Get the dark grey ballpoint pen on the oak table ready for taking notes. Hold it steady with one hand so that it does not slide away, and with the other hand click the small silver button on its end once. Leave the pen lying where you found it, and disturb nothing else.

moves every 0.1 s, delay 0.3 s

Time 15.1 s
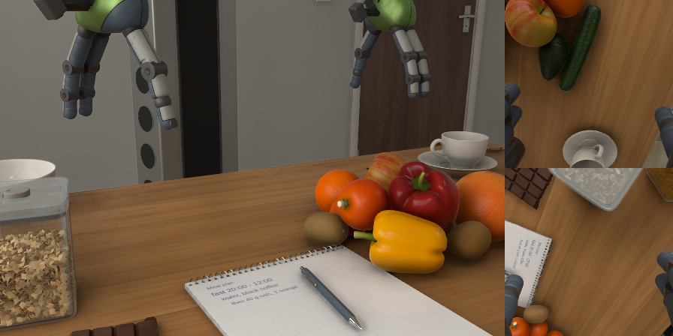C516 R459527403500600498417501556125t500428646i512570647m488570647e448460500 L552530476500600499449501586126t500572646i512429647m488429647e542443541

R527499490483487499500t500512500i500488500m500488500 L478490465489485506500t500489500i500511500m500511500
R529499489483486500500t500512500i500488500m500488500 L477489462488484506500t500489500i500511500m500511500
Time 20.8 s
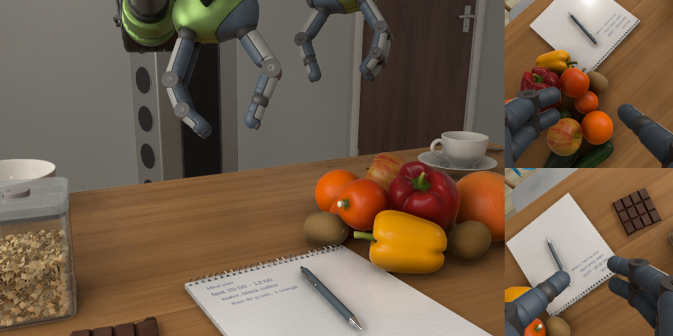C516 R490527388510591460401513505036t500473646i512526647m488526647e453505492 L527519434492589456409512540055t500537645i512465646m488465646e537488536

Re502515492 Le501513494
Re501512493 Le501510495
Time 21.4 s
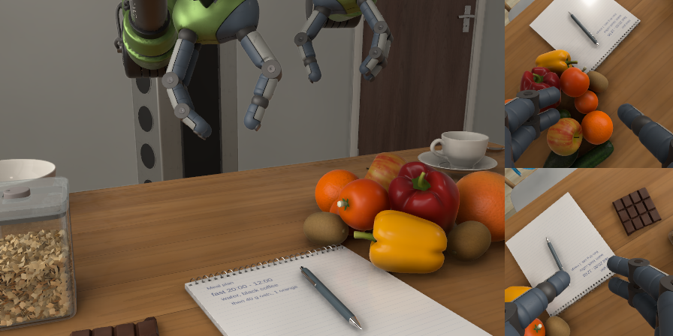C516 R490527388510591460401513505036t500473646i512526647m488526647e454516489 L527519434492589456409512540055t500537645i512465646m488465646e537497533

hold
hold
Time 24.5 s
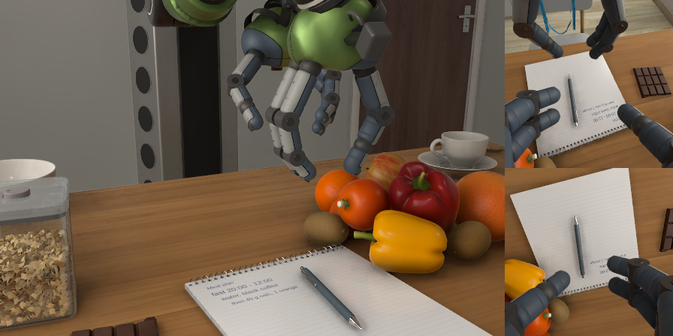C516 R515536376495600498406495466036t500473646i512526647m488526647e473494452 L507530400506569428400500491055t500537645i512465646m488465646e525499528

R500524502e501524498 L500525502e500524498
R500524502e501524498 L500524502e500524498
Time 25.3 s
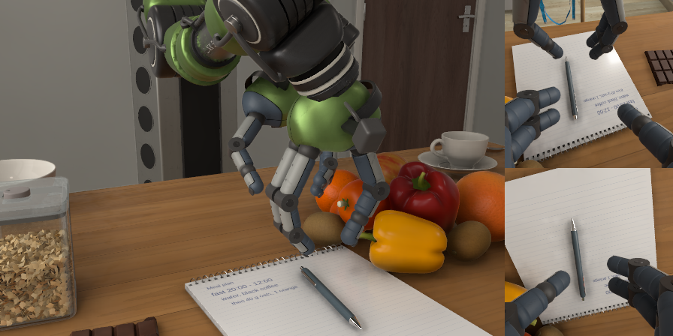C516 R515554376495600498406495466036t500473646i512526647m488526647e473511452 L507548400506569428400500491055t500537645i512465646m488465646e525516528

hold
hold
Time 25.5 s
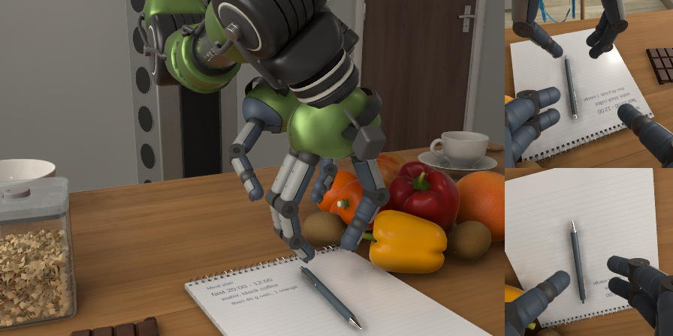C516 R515555375496600498406495466036t500473646i512526647m488526647e473513451 L507549400506569428400500491055t500537645i512465646m488465646e525518528

R502507503t500502500i500498500m500498500 L499502502
R503514504500499501500t500505500i500495500m500495500 L497504502
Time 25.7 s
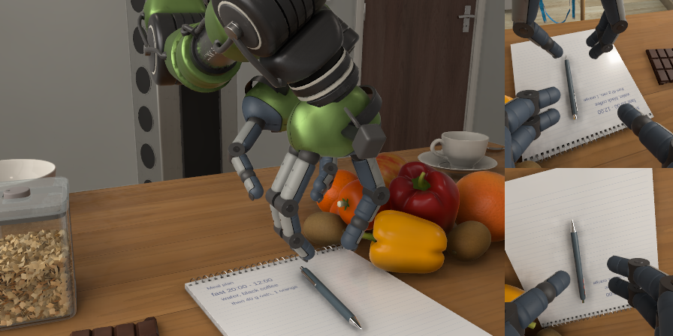C516 R515555376496600498406495466036t500473646i512526647m488526647e473513451 L507549400506569428400500491055t500537645i512465646m488465646e525518528

R506524506t500505500i500495500m500495500 L494510502
R507528507t500505500i500495500m500495500 L492515501
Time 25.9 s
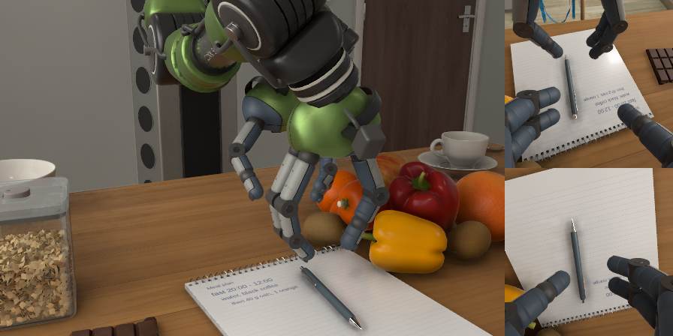C516 R515555376495600498406495466036t500473646i512526647m488526647e473513451 L507549400506569428400500491055t500537645i512465646m488465646e525518528

R507530507t500505500i500495500m500495500 L491520501
R505527505t500505500i500495500m500495500 L490521501
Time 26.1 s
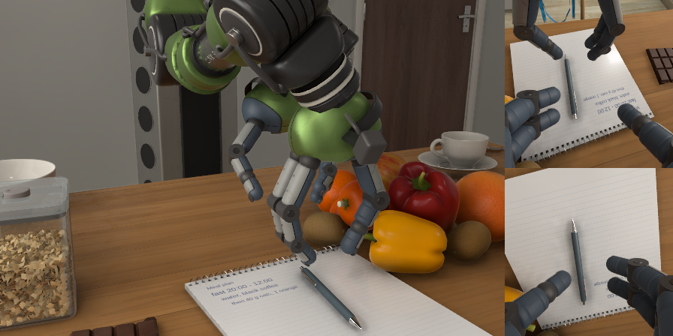C516 R516557376495600498406495466032t500475646i512524647m488524647e473513452 L507550400506569428400500491055t500537645i512465646m488465646e525518528

R502520503t500505500i500495500m500495500 L491523501
R501513503t500505500i500495500m500495500 L491523501
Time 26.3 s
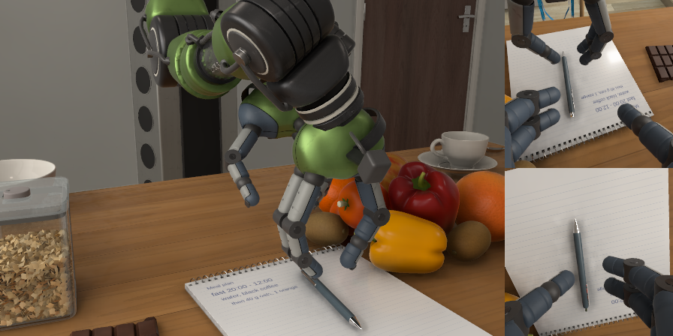C516 R517562377495600498406494466026t500478646i512521647m488521647e473514453 L506552400506569428400500491055t500537645i512465646m488465646e525518528

R500507502t500505500i500495500m500495500 L493522501
R500504502t500505500i500495500m500495500 L495519501
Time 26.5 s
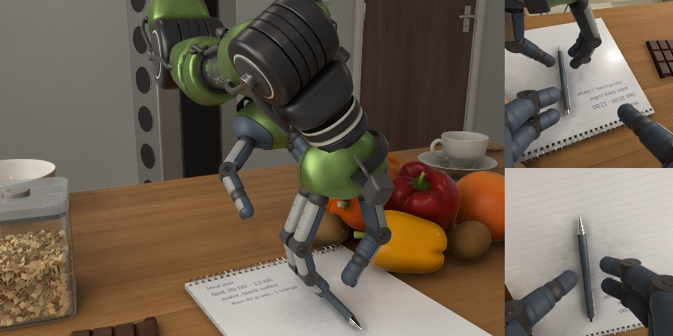C516 R518567378495600498406494465019t500481646i512518647m488518647e474515453 L504556400506569428400500491055t500537645i512465646m488465646e524518528

R500502501t500505500i500495500m500495500 L497515501
R499503501t500505500i500495500m500495500 L498512500500499500500
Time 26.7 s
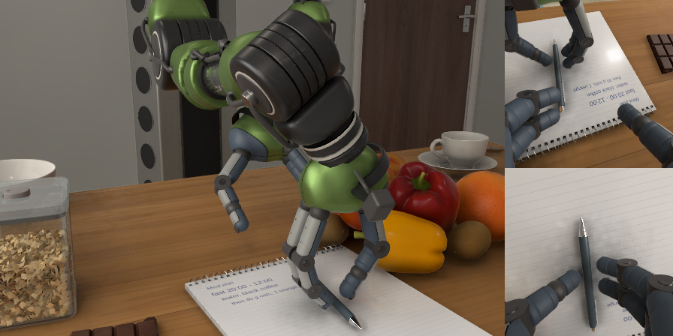C516 R518569378495600499406494466015t500484646i512516647m488516647e474515454 L503559400506570428400500491055t500537645i512465646m488465646e523518528

R499505501t500505500i500495500m500495500 L499508500
R499506501t500505498i500496498m500496498 L500505500
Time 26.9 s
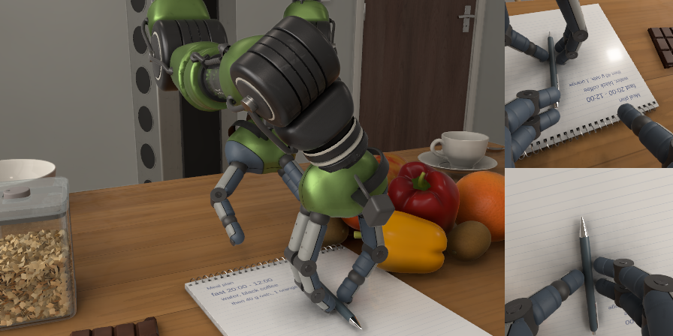C516 R518571378495600498406494465008t500487646i512512647m488512647e474515454 L501564400506569428400500491055t500537645i512465646m488465646e523518527

Rt500505497i500496497m500495497 L500503501
R498507501t500505497
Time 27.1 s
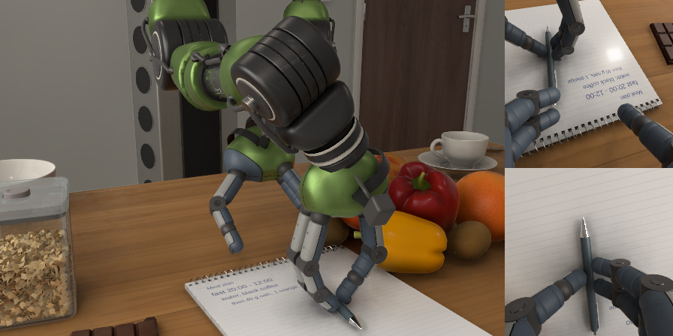C516 R518571378495600498406495465004t500489646i512510647m488510647e474515454 L501566400506569428400500491055t500537645i512465646m488465646e523517527

R498506501m500496498
Ri500496499m500496499
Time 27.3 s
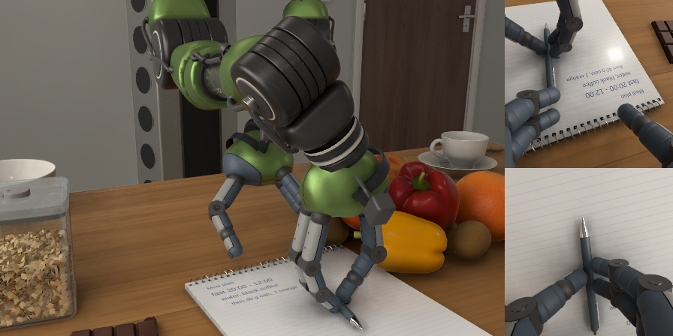C516 R519571378495600498406495465002t500490646i512509647m488509647e474515454 L501567399507569428400500490055t500537645i512465646m488465646e522516526

hold
hold
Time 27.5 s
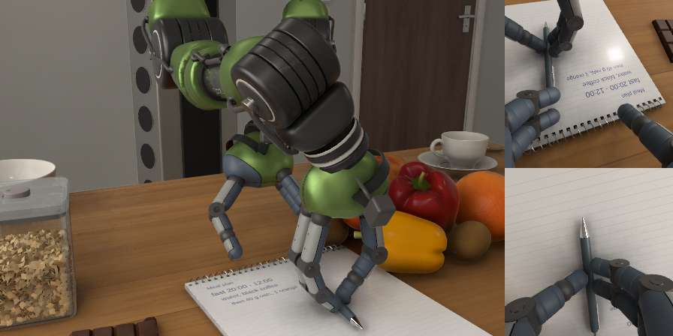C516 R519571378495600498406495465002t500490645i512509646m488509646e474515454 L501568399507570428400500490055t500537645i512465646m488465646e522516526

hold
hold
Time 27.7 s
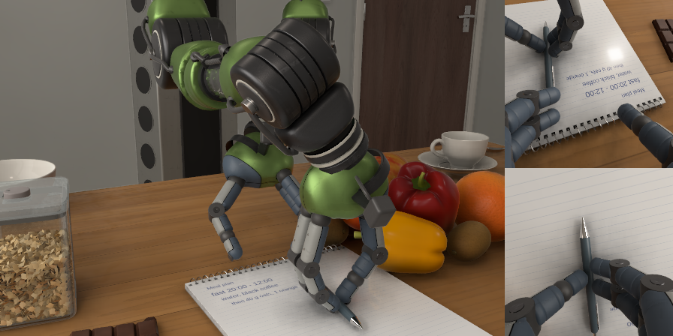C516 R519571378495600498406495465002t500490644i512509646m488509646e474515454 L501568399507570428400500490055t500537645i512465646m488465646e522516526

L501499499
hold
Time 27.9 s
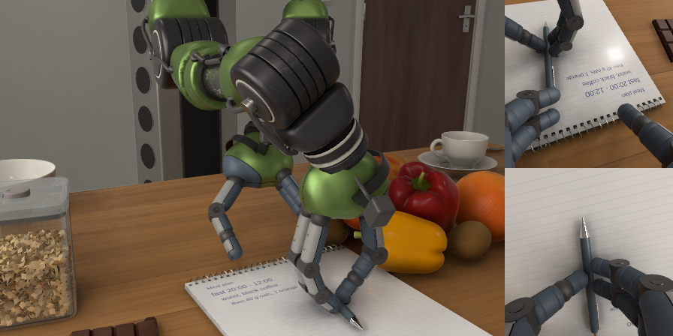C516 R518571378495600498406495465002t500490644i512509646m488510646e474515454 L501568399507570428400500490055t500537645i512465646m488465646e522516526

hold
hold
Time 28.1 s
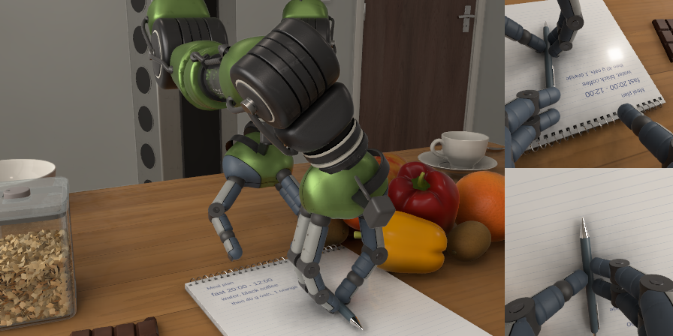C516 R518571378495600498406495465002t500490644i512509646m488510646e474515454 L501568399507570428400500490055t500537645i512465646m488465646e522516526

hold
L500501500
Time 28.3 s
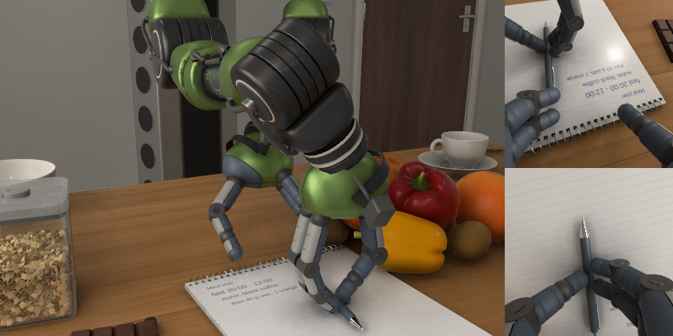C516 R518571378495600498406495465002t500490644i512509646m488510646e474515454 L501568399507570428400500491055t500537645i512465646m488465646e522516526

L501502499
L501503498
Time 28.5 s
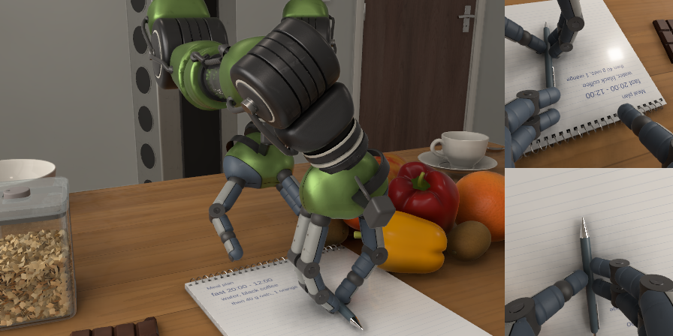C516 R518571378495600498406495465002t500490644i512510646m488510646e474515454 L501568399507570428400500490055t500537645i512465646m488465646e522516526

L502503497
L502503496
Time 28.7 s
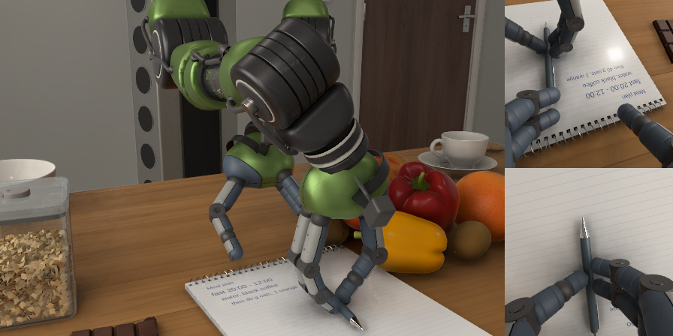C516 R518571378495600498406495465002t500490644i512510646m488510646e474515454 L501568399507570428400500490055t500537645i512465646m488465646e522516526

Rt500504499m500495498 L502503496
L502502496
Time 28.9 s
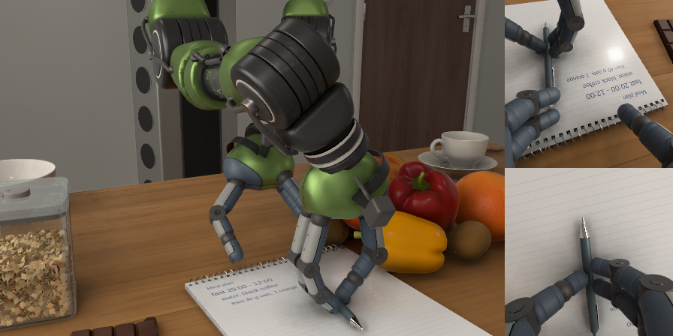C516 R518571378495600498406495465002t500490644i512510646m488510646e474515454 L501568399507569428400500490055t500537645i512465646m488465646e522515525

L502502496
L502503496
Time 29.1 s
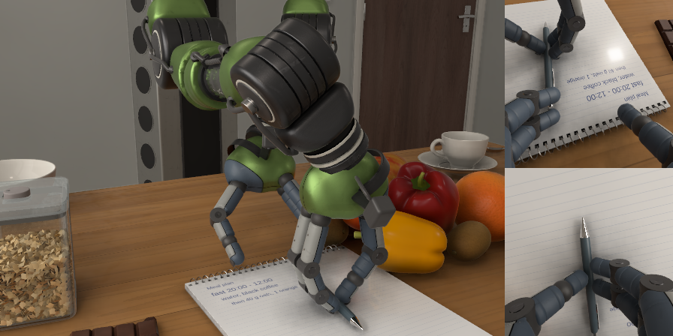C516 R518571378495600498406495465002t500490644i512510646m488510646e474515454 L502569398507569428400500490055t500537645i512465646m488465646e523514524

L502504496
L502504497
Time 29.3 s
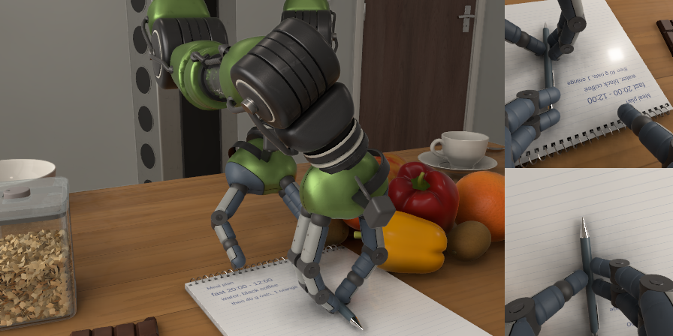C516 R518571378495600498406495465002t500490644i512510646m488509646e474515454 L502569397507569428400500490055t500537645i512465646m488465646e523512523

L502504497m500498501
Lm500497502
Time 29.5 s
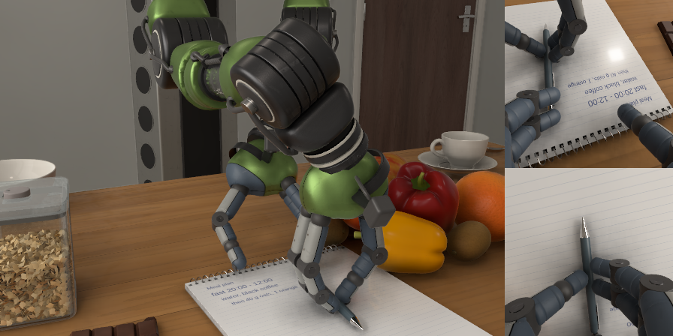C516 R518571378495600498406495465002t500490644i512509646m488509646e474515454 L502569396507569428400500490054t500537645i512465646m488466646e523511522

hold
Lm500496503
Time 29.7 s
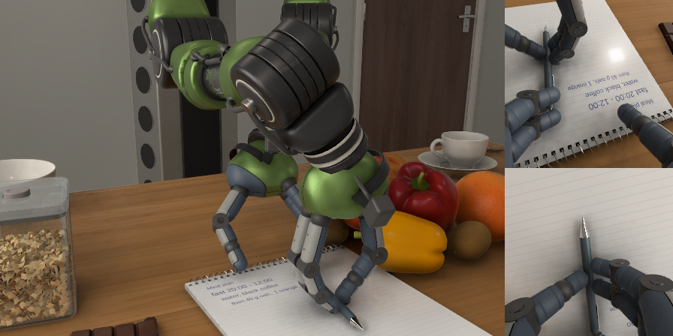C516 R518571378495600498406495465002t500490644i512509646m488509646e474515453 L502570395507569428400500490054t500537645i512465646m488466645e523509520

Lm500495503
Lm500494503
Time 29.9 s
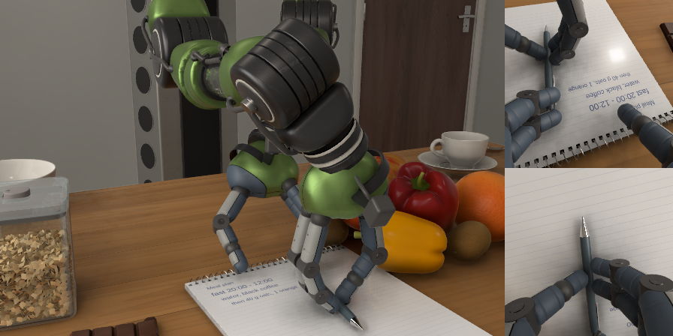C516 R518571378495600498406495465002t500490644i512509646m488509646e474515453 L503570395508570429401501490054t500537645i512465646m488467645e523508519

hold
Lm500493502
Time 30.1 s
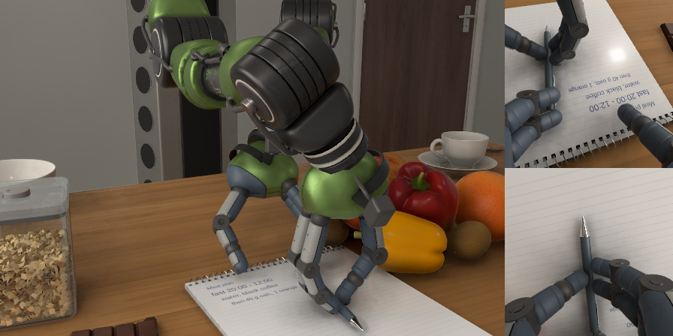C516 R518571378495600498406495465002t500490644i512510646m488509646e474515453 L503570395508570429401501490054t500537645i512465646m488467645e522508519

Rt500503500i500495498 L502505500m500492502
L502505499
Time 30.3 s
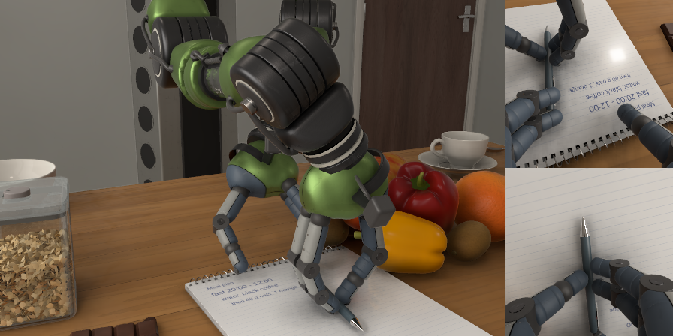C516 R518571378495600498406495465002t500490644i512510646m488509646e474515453 L503569395508570429401501489054t500537645i512465646m488467646e522508519

Lm500491502
hold
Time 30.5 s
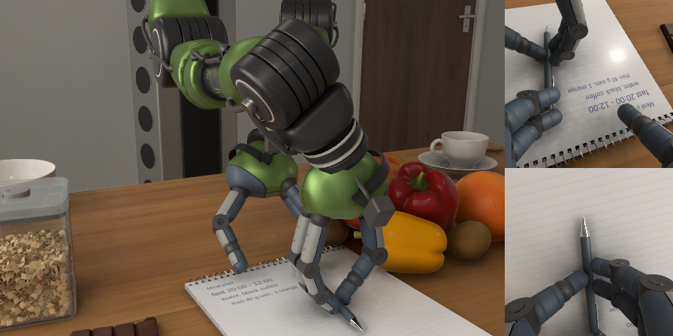C516 R518571378495600498406495465002t500490644i512510646m488509646e474515453 L502569395508570429401501490054t500537645i512465646m488467646e522507519

Lm500490502
hold
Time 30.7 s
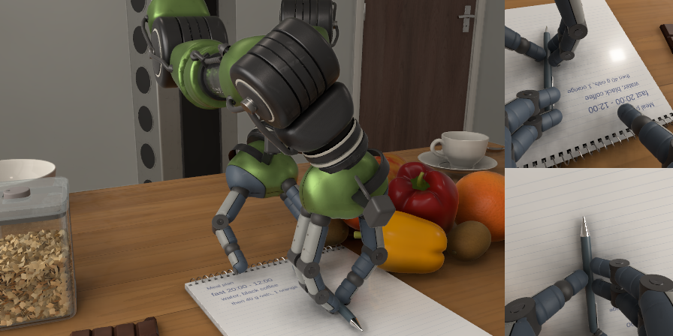C516 R518571378495600498406495465002t500490645i512509646m488509646e474515453 L502569394508569429401501490054t500537645i512465646m488467646e522507519

Lm500490502
L502505503
